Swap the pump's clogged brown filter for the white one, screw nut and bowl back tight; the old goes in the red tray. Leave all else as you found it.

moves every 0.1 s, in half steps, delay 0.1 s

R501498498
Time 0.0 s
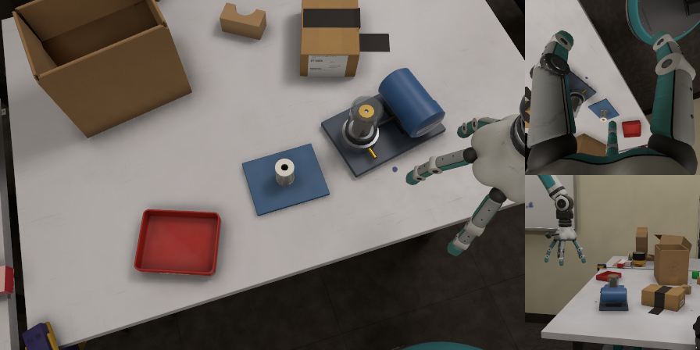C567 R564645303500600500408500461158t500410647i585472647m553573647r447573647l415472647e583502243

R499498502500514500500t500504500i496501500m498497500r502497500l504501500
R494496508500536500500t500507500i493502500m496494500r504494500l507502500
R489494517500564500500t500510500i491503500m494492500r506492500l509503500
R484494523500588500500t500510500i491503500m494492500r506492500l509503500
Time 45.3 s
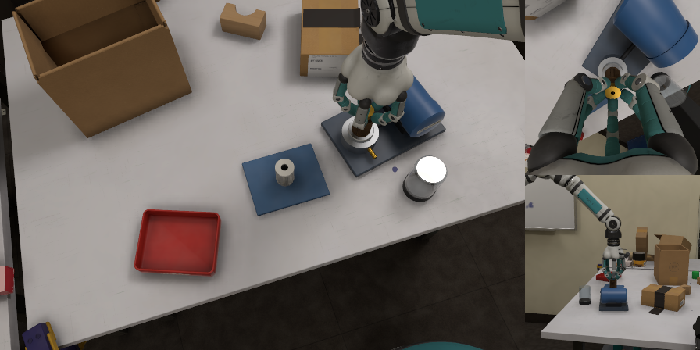C567 R533668349500600500519500402023t500481647i519494647m512516647r489516647l481494646e565542275

R503498499500510500500i500500499m500500499r499500499
R501498498500544500500t500496499i504498499m502503499r497503499l496499499
R501498498500582500500t500496500m502504499l496499500
R502498497500602500500t500497500i503499500m502503500l498499500
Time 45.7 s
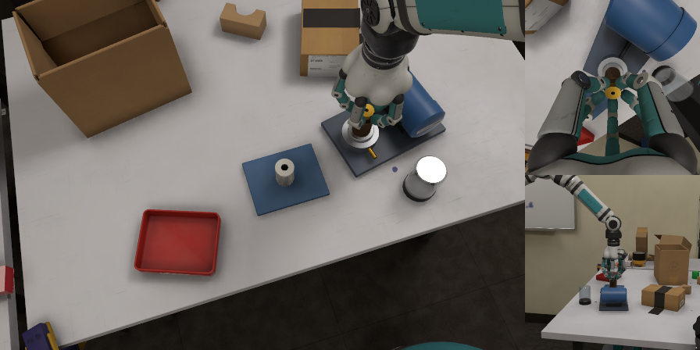C567 R533668349500600500488500401029t500478646i521493646m514518646r487518646l479493645e564542275

R504498498500606500500t500499501r499502501l499500501
R503498499500606500500t500499501i501500501m500500501r499501501l499500501
R503498499500606500500
R501498498500606500500
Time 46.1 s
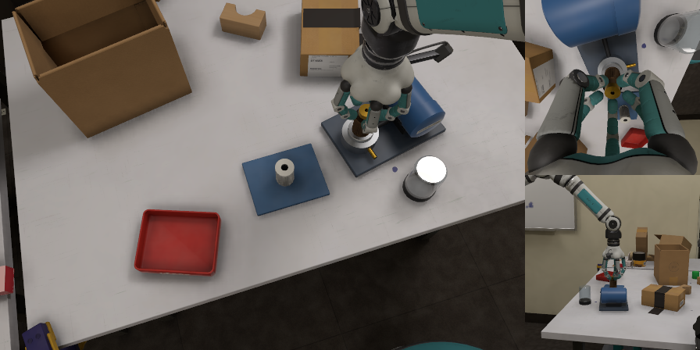C567 R534668349500600500422500438032t500476647i523493646m515520647r486520646l477493646e565542275

R501498498500606500500l500499500
R501498498500604500500
R503498499500598500500
R503498499500562500500
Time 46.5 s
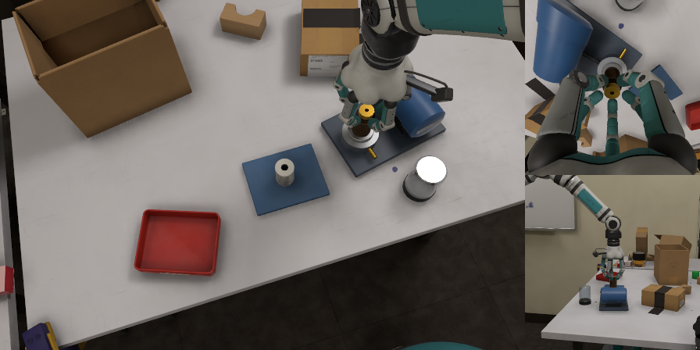C567 R533668349500600500400500509032t500476647i523493647m515519647r486520646l477492646e565542275

R503498499500524500500
hold
hold
R501498498500498500500t500502500i498500500m498498500r501499500l501501500
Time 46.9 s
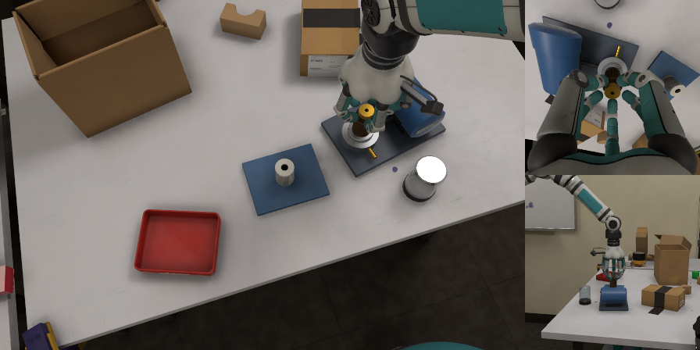C567 R534668349500600500402500519032t500476647i523493647m515519647r486520646l477492646e565542275

Rt500506500i495501500m496496500r503496500l504502500
R503498499500498500500m496495500
Rt500506500i495502500m496495500r503496500l504501500
R503498499502498501500t500500499i495502500m496495499r503496500l504501500
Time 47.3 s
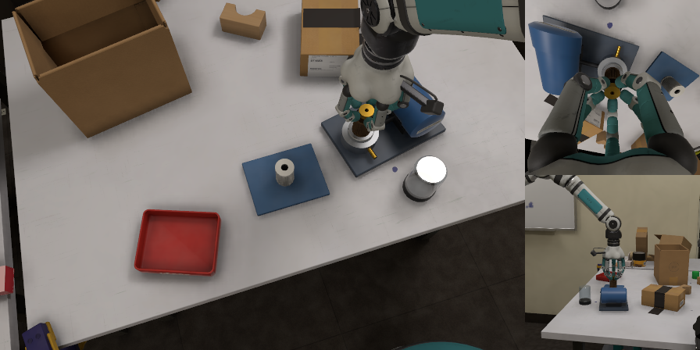C567 R534668349500600500402500518023t500481647i519494647m511516648r488516647l481494646e565542276

R501498498502490501500i497501500m499499499r500499500l504501500
R501498498500454500500i500500499l505502500
R503498499500418500500t500507498i493503496m495492496r505494496l506502497
R501498498500398500500t500512495i486504492m491486492r510488492l511505492
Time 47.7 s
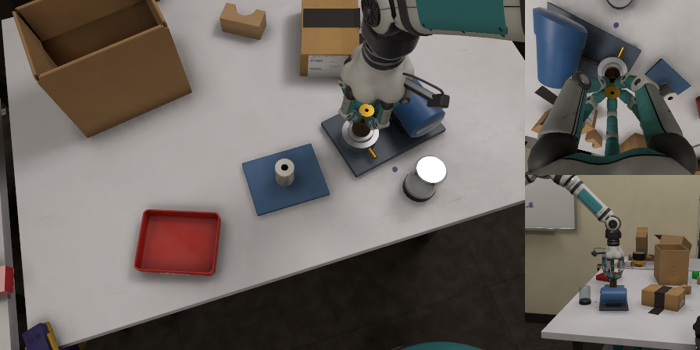C567 R534668349500600500401500487022t500480647i518494647m510515647r488515647l483494647e565542275

R501498498500394500500t500515493i480506489m488481488r513484489l516507489
R501498498500394500500i481505489r512485489
R503496499500394500500m490482488
R503494499500394500500
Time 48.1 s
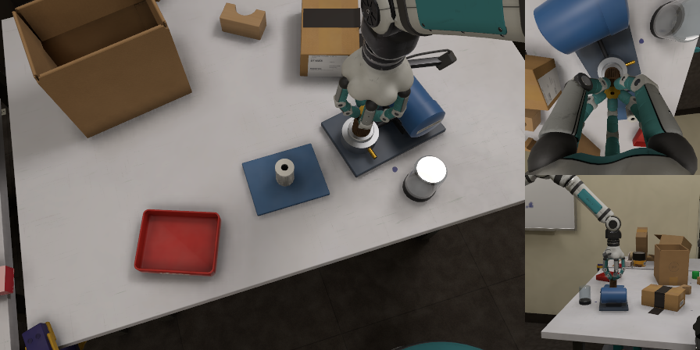C567 R534668349500600500439500421019t500482647i517495646m509514647r490514646l484494646e564542275

R503494499500394500500
R501492498502394501500
R501492498500402500500
R503496499500438500500
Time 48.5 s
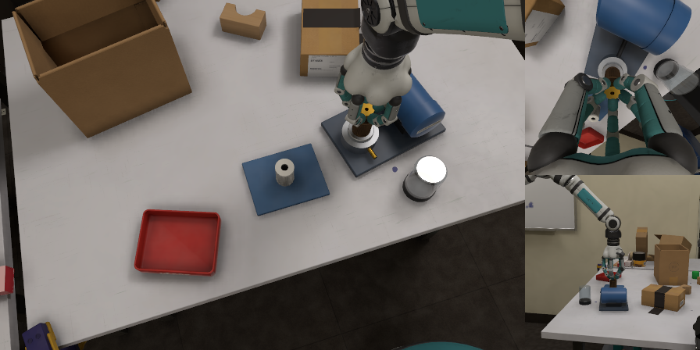C567 R534667349500600500510500401019t500482647i516494646m510514647r490515646l483495646e564541275

R503498499
Rr509484490
hold
R501494498
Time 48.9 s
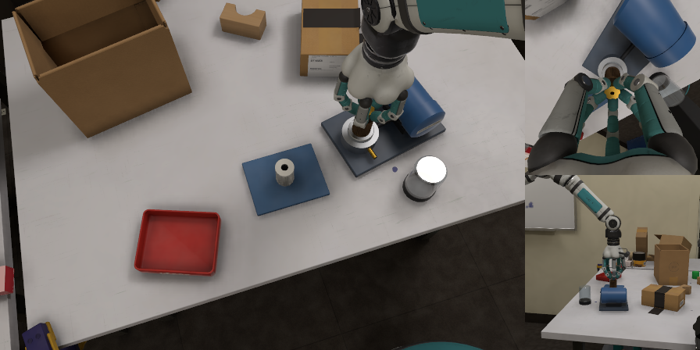C567 R534667349500600500520500402019t500482647i516493646m510514647r490515646l483495646e565541275

R501478498t500510495i488506493m493487492r506489493l512504493
R502462494
R498456467500502500500
R493462435500504500500l512504493
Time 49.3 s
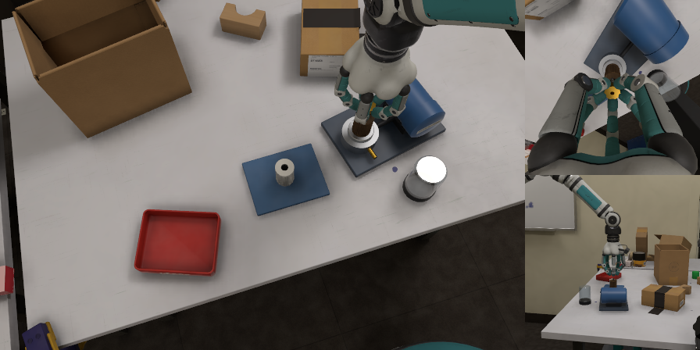C567 R533661347500600500519500402020t500482647i517494646m510514647r490515646l483495646e565536272

R489484413500504500500
R487508405499504502500
R489534406497504501500
R489550413498504499500t500511495i487506493m492486492r507488493l513504493
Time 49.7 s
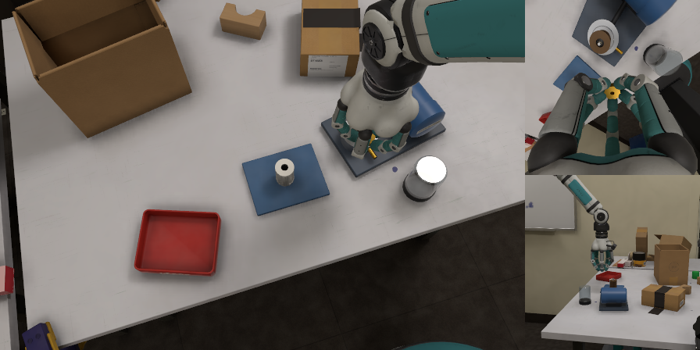C567 R530662327500600500516500401020t500482647i517494646m510514647r490515646l483494646e563526264

R491568427500504500500t500510495i488505493m493487492l512504493
R493578440r507489494
R497582457499504502500t500511495i487505493m492486492l513504493
R499580473t500512494i485506492m491484491r508487492l514505492
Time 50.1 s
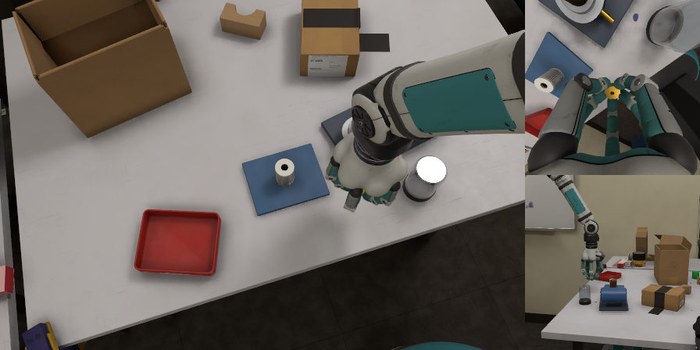C567 R529679314500600500514500401020t500481647i517494647m510514647r489515646l483494646e558531265

R501570484500504500500t500514493i483507490m490483489r509485490l516506490
R501558491m490482488r510484490l517506490
R501542498i483507489
R503530499t500510495i488505493m493487492r507489494l512504493
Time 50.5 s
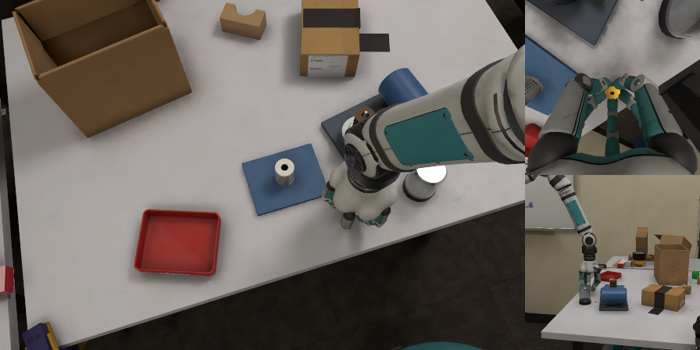C567 R528692312500600500512500401019t500482647i517494647m509514647r490514646l483494646e554540270

R503514499
hold
Ri487505493m493485492r507488493l513504493
Ri488505493m493486492l512504493
Rt500508496i491504495m495489494r505491495l509503495
Rt500503499i497501498m498496498r502497498l503501498
R501498498500502500500t500499500i501500500m500501500r500501500l499500500
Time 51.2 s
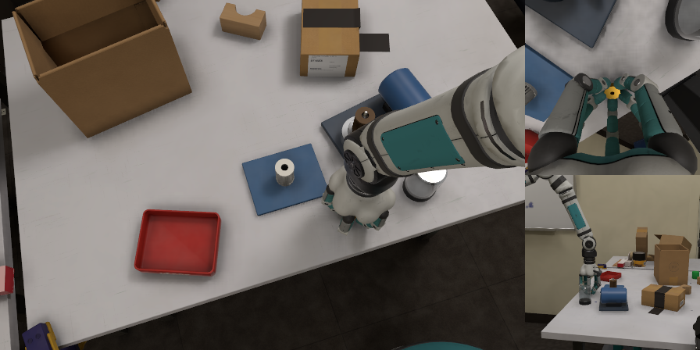C567 R528694312500600500512500401020t500481647i517494647m510514647r489515647l483494646e554542270

hold
Rt500499500m501500500r500501500
Ri501500500m501500500r499501500l499500500
R503496499t500497499i503499499m502502499r498502499l497499499
R503478499t500493499i507498499m505507499r496505500l494498500
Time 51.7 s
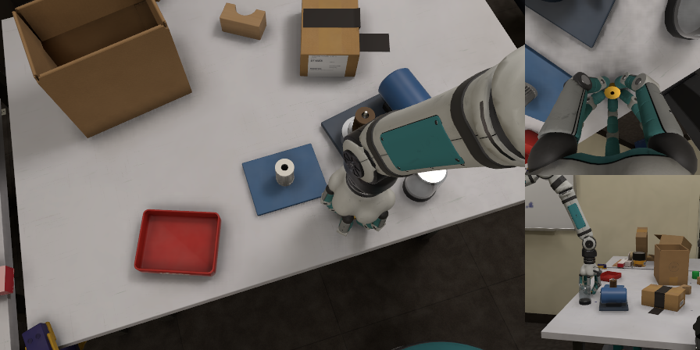C567 R528694312500600500511500401025t500479647i519493647m511516648r488517647l481494646e554542270

R503456499t500491499i509497500m507509499r495507500l491497500
R502430504t500490500i510497500m507509500r494508500l489496501
R505412511500504500500t500492500i509497500m506507500r494507500l491497500
R507404526500508500500r496505500l494498500
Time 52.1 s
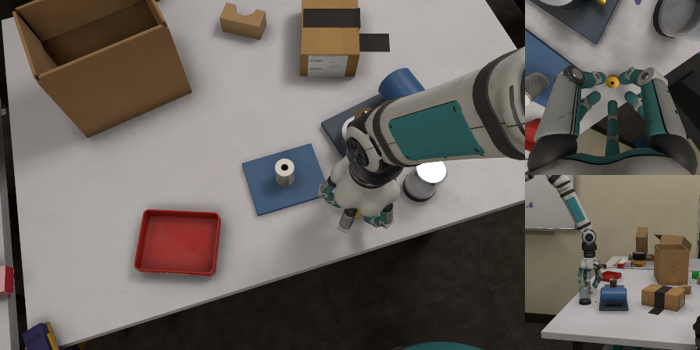C567 R529680314500600500510500401047t500467646i530490646m519526647r482525647l470490646e557532266

R509410540500508500500t500498500
R510420557500506500500
R512432571500506500500
R513446584500508500500
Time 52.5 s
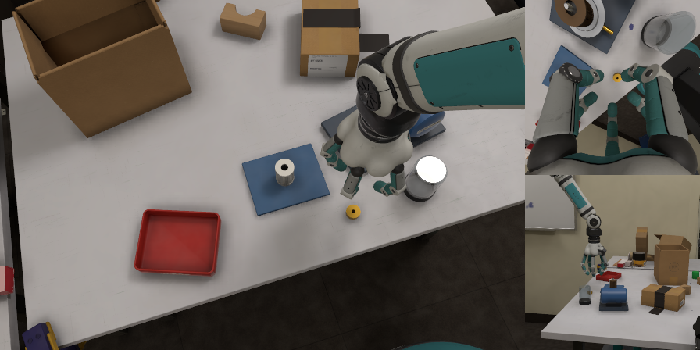C567 R530663325500600501505501400053t500465646i533489646m520528647r480528647l467489646e563526264

R516462588498508499500
R517480586500508500500
R514496577500506500500
R511510558500506500500
